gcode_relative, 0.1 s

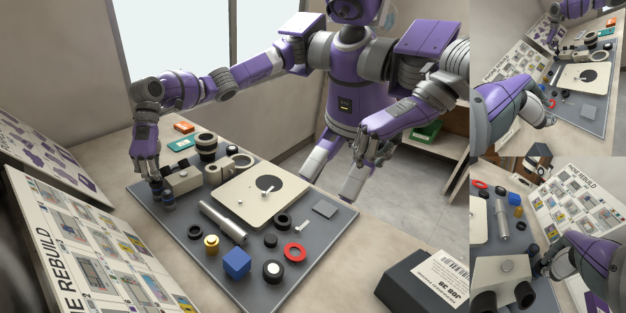R 703 -193 88, 1 0 -100, 71 71 0, 3, tips 16 38 124, 23 57 125, 6 56 125, -10 40 66. L 444 240 216, 0 0 -100, -76 65 0, 12, tips 15 -28 125, 15 -66 126, 7 -44 74, -10 -40 66. Base. Camera 932 361 514, -58 -60 -55, -72 69 -1

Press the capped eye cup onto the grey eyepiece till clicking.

T1 G91 G1 X0.5 Y2.7 Z8.8 A0.0 B0.0 C0.0 S7.5
T1 M100 (thumb) -0.2 -2.6 0.1
T1 M100 (index) 0.0 1.9 0.5
T1 M100 (middle) 0.4 2.1 0.3
